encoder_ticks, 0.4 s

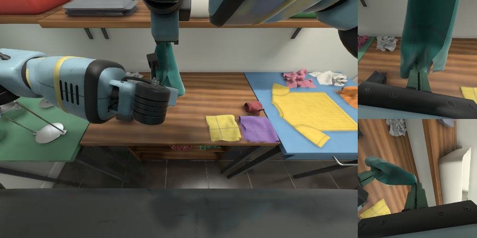R joints 140 10 -83 97 63 -95 -5, 561 24 1157, 76 -1 -65, 65 0 76, 2. L joints 127 24 -102 124 36 -94 92, 540 66 986, 85 5 -53, -7 -98 -20, 2. Torso joints 383. Base. Head 0 54. Camera 196 0 1275, 58 0 -81, 0 -100 0
3646,2157,1105,3152,2763,962,1987,2,3496,2318,893,3458,2455,974,3097,2,383,0,0,2048,2049,2667

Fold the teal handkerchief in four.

3654,2183,1107,3191,2780,953,2000,0,3571,2368,877,3507,2544,1022,2951,0,378,0,0,2048,2048,2666
